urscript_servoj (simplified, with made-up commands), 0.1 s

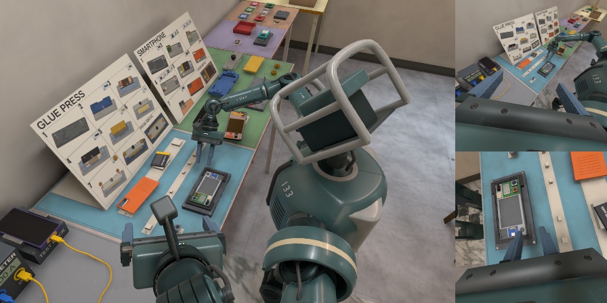R joints 83 69 -96 98 -61 64 -69, 440 -268 63, -1 56 -83, 100 -4 -4, 33. L joints 57 96 1 108 -36 86 -24, 293 314 492, 47 -72 -50, -87 -48 -12, 110. Torso joints 487. Base. Camera 138 585 932, 18 -72 -67, -96 -27 4
right: servoj([1.4432, 1.2079, -1.6779, 1.7129, -1.0646, 1.1139, -1.2034])
right: rq_move(178)
left: servoj([1.0003, 1.6734, 0.0117, 1.8827, -0.6322, 1.4957, -0.4259])
left: rq_move(0)
set_torso([0.487])
set_base([0.000, 0.000, 0.0000])

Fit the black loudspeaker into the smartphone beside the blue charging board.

right: servoj([1.4633, 1.1824, -1.6835, 1.5592, -1.0854, 1.2025, -1.3001])
left: servoj([1.0161, 1.6686, -0.0020, 1.8845, -0.6363, 1.4978, -0.4230])
